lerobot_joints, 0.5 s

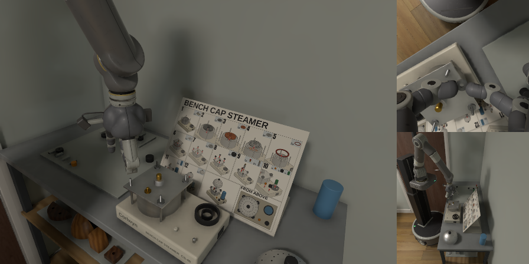R joints 29 22 35 134 -35 34 -64, 436 22 963, 1 1 -100, 14 99 1, 10, tips 0 -19 158, 30 100 174, 0 14 160, -30 104 173. Torso joints 833. Base. Camera 282 -511 1342, 51 73 -45, 84 -54 7
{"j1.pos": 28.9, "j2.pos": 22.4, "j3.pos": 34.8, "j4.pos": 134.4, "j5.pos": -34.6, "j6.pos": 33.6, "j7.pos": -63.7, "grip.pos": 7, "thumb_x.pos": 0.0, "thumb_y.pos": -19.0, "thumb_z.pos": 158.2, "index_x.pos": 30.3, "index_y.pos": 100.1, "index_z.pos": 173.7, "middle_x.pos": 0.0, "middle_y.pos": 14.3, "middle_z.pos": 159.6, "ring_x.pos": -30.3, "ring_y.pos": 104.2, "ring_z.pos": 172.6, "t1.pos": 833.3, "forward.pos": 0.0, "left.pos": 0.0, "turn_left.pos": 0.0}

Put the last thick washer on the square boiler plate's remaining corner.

{"j1.pos": 29.5, "j2.pos": 23.7, "j3.pos": 30.9, "j4.pos": 135.4, "j5.pos": -35.0, "j6.pos": 30.7, "j7.pos": -59.7, "grip.pos": 0, "thumb_x.pos": 0.0, "thumb_y.pos": -16.1, "thumb_z.pos": 156.7, "index_x.pos": 30.3, "index_y.pos": 99.8, "index_z.pos": 173.8, "middle_x.pos": 0.0, "middle_y.pos": 9.5, "middle_z.pos": 157.4, "ring_x.pos": -30.3, "ring_y.pos": 110.6, "ring_z.pos": 167.9, "t1.pos": 833.4, "forward.pos": 0.0, "left.pos": 0.0, "turn_left.pos": 0.0}
